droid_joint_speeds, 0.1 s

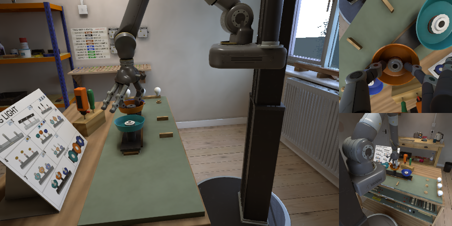R joints -11 41 10 114 -24 30 -36, 515 165 153, 0 0 -100, 47 88 0, 47, tips 0 -36 176, 30 125 157, 0 34 178, -30 124 157. Torso joints 891. Base. Camera 123 1091 476, 21 -91 -35, -98 -21 -3

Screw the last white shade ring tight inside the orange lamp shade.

[0.00, 0.00, 0.00, 0.00, 0.00, 0.00, 0.00, 0.71, 0.000, 0.031, 0.000, 0.000, 0.000, 0.000, 0.000, -0.020, 0.000, 0.000, 0.000, 0.000, 0.000, 0.000, 0.000, 0.00]
